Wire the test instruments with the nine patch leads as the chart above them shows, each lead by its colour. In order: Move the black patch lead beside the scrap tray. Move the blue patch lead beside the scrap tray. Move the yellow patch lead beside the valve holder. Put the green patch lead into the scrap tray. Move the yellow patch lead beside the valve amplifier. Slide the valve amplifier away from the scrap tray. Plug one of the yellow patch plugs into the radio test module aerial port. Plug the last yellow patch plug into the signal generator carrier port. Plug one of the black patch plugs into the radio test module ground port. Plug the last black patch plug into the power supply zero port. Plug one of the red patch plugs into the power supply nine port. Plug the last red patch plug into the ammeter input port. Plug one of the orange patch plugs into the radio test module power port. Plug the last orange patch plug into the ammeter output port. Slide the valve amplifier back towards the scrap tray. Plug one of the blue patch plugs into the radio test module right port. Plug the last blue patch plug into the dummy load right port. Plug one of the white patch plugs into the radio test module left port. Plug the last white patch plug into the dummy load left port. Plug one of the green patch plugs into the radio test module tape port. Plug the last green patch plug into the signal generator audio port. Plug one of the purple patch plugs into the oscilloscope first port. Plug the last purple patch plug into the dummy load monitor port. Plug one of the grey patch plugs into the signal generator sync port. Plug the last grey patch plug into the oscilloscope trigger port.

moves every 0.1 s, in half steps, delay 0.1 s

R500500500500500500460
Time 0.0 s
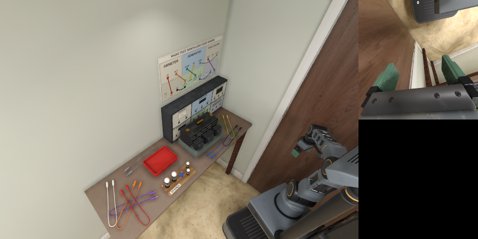C543 R696729421500600499408499461094e664656346

R511500495501500497460
R532498486502502496460
R557496474502502492500
R583494462501504487460
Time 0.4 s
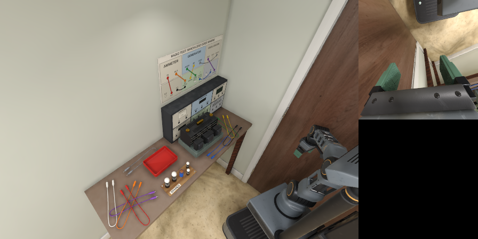C543 R700728419502600500408502462081e663656346

R600492451502504484465
R610488445502504482500
R613486440501504480500
R613486435501504480500
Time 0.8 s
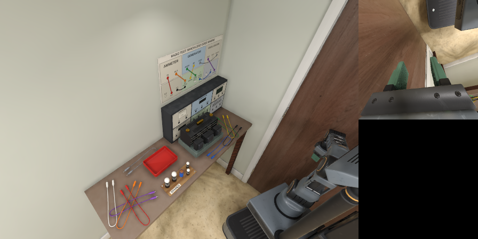C543 R724726407514599502407514465042e658657348

R607486437501504480500
R596486439500504481500
R577488449498502482500
R553490465498502487500
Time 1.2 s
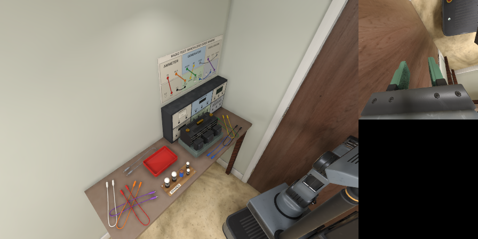C543 R742724396525597502409524467042e658656352

R530494480
hold
R503500498
hold
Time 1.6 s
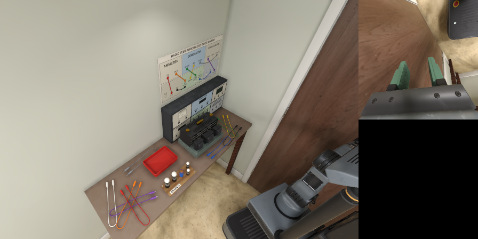C543 R747723392529596501410528467042e659656354

hold
B503500503
B512500512
B524501525
R498500504499500498500 B537501539
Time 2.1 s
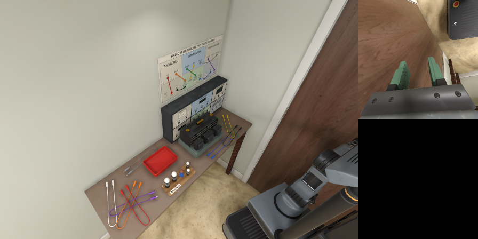C543 R746723394529596502410528467042e658656355

B547502548
B556503556
R499500503 B561504563
B566504566
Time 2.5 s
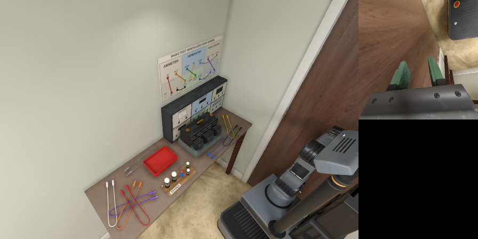C543 R728723424529596506417528453042e645656374

B567504566
R498500501 B565504564
B562504562
B557503557
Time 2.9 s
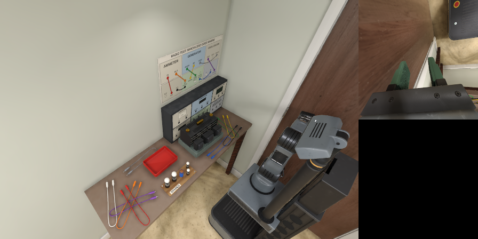C543 R698723458527596511427528437042e627656392

B549502547
B538502537
B528501528
B515501515
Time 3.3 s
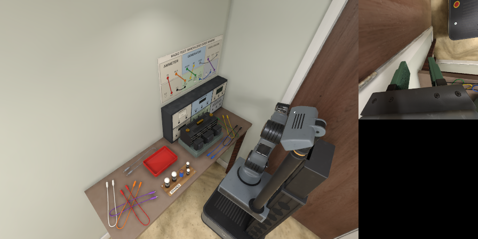C543 R673723477525596515437528428042e614656401

R505498497 B504501505
B499501509
R502500499 B499501520
B499501532
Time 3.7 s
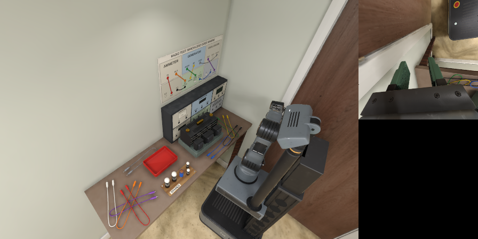C543 R671723479525596516438528427042e613656401

R498500501 B499500542
B499500550
R498500501 B499500559
B498500564
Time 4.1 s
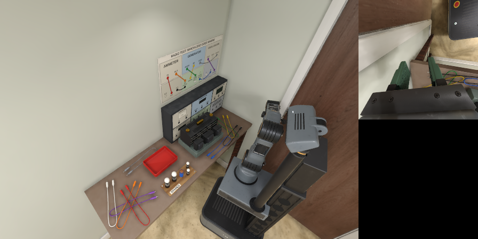C543 R660723483523596519448528419042e614656399

B498500571
B498500576
R497500499 B498500580
B498500583
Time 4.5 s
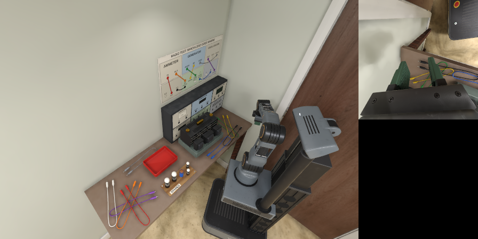C543 R643723487518596523466528410042e616656395

B498500585
B498500585
B498500584
B498500582
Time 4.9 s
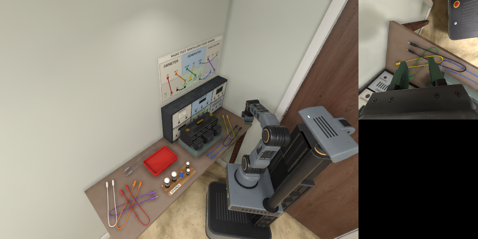C543 R623723487512596527488528405042e618656391

B498500577
B498501572
B498501565
B498501559
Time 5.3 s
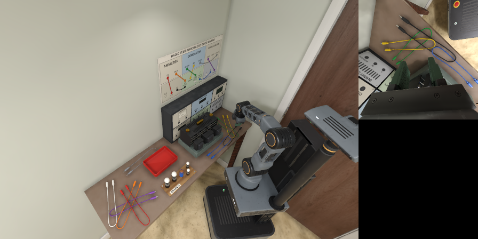C543 R605723483506596529510528405042e622656388

R501500502 B498501550
B498501541
B499501531
B499501522
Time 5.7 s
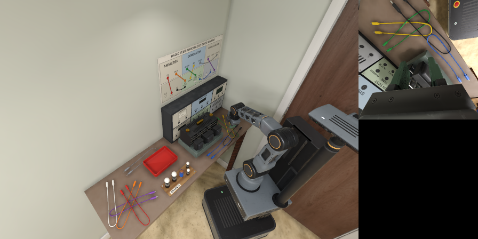C543 R595723479502596529523528407042e624656387

R500500500 B500501511
hold
hold
hold
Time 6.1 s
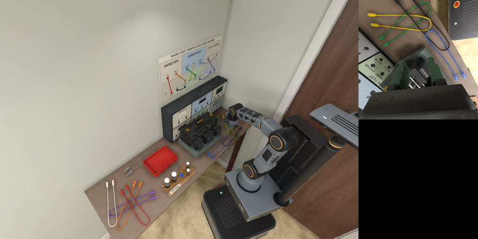C543 R592723477501596529526528408042e624656386

hold
hold
R519502511499494496500 B500500500
R543508525500488488500
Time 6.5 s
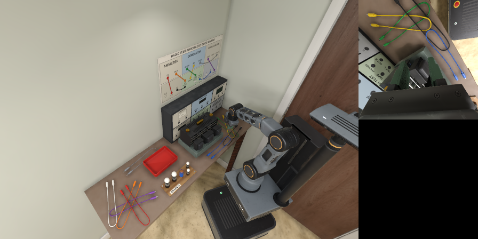C543 R593723477501596529525528407042e624656386

R563524545498482482500
R576542560496476476500
R588554571495472474500
R596560573497468473500
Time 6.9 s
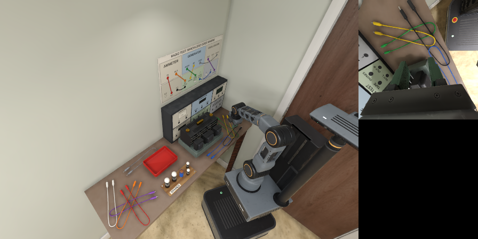C543 R607729487510596528543521412042e620655397

R599560571497466473500
R597562568495466474500
R583570558495468477500
R564576542493470483500
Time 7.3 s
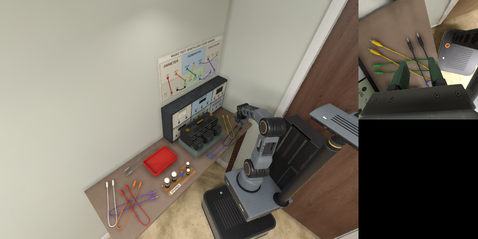C543 R624740500519594528563510423042e619656410

R536568522492478488500
R515552509494486494500
R503528501498492497500
R500510500
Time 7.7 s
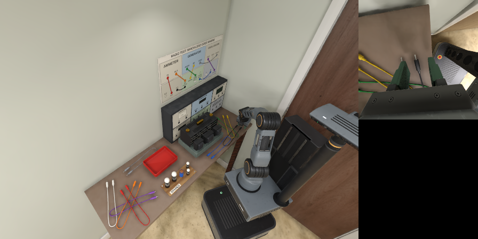C543 R634755506522594526575500434042e621660423

R500500500500500500500
R500500500
hold
R497500499500500500483
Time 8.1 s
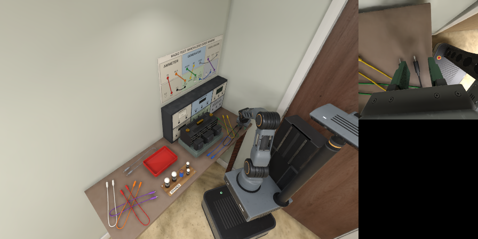C543 R634755506522594526576500435042e621660423

R490504499500498500500
R483508499500496500500
R486506500500496500500
hold
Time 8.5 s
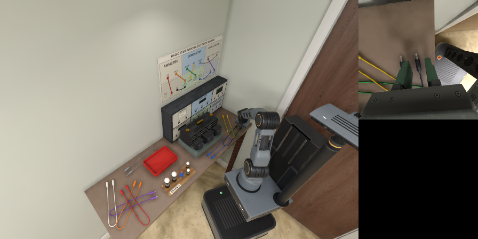C543 R631756506522594526577500436025e620660423

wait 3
R500502500
R500508500
R500512500
R500512500
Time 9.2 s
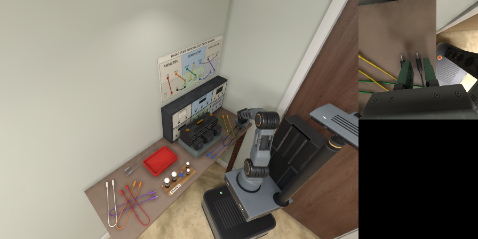C543 R631757506521594526577500436025e620660424

R499512498
R500512500
R500512500
R500512500
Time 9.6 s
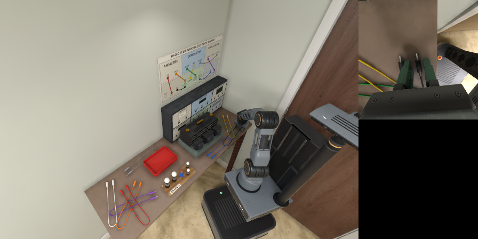C543 R631760506521594526577500436025e620661426

R500512500
R500500500
hold
hold
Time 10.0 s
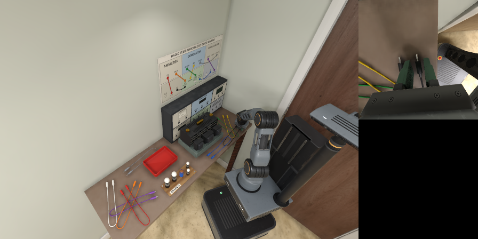C543 R631760506522594526577500436025e620661426

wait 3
R499500498500500500475
hold
hold
R500500500
hold
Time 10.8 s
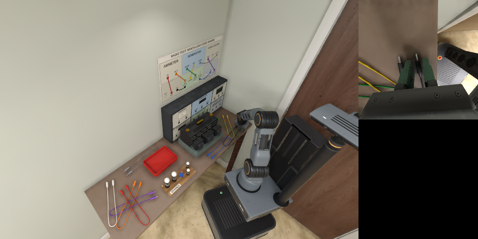C543 R631760506522594526577500436012e620661426

hold
hold
hold
R489476491501496497500
R473452482499492496500
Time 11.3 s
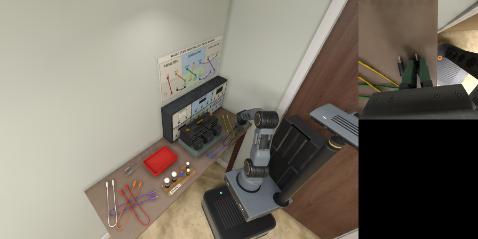C543 R631760505522594526577500437010e620660424

R455432472499490496500
R441426469499486496500
R428426464499484496500
R417430461498484497500
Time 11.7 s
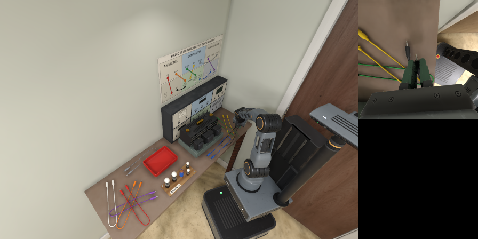C543 R621746500523593529583497444010e618656410

R409428460498482497500
R399420452499478498500
R391402436500474500500
R386384425501472502500
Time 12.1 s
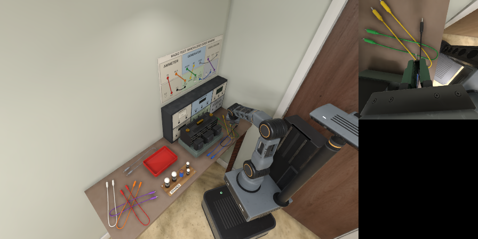C543 R604732492521593531589495454010e618655401

R386370417504468502500
R390366417506466506500
R397358417511462509500
R404352420514460514500
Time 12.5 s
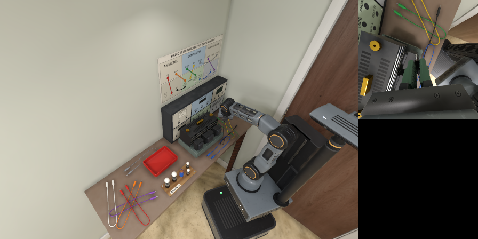C543 R580706476513592538597497475010e625656390

R412348424518460520500
R418346430519460526500
R424338432523458531500
R432336437524458537500
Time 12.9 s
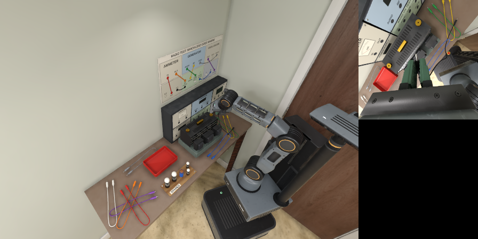C543 R561675460489586549599511503010e633657388

R444334444528460539500
R456334452531462540500
R474350460529468536500
R491372468525476531500
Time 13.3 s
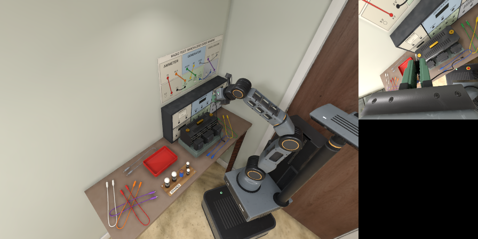C543 R549637447450565557586533538010e634657390

R501388473525482527500
R505398475524484525500
R503406479524484525500
R501412483524486525500
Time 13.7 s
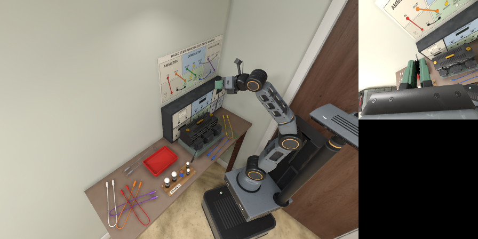C543 R549617442434547558575539553010e634657391

R500432488519490521500
R499452491513492516500
R498476497
hold
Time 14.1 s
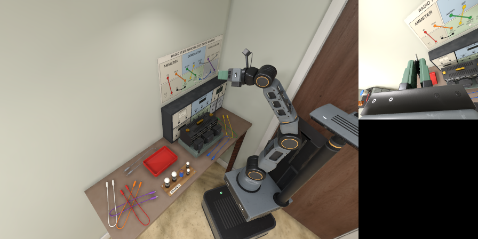C543 R549601438423528557563542565010e633656391

hold
hold
hold
hold
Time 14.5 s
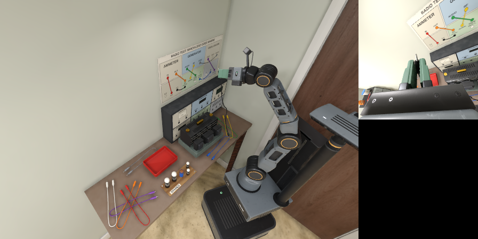C543 R549601439423527557563542565010e633656392

hold
hold
hold
hold
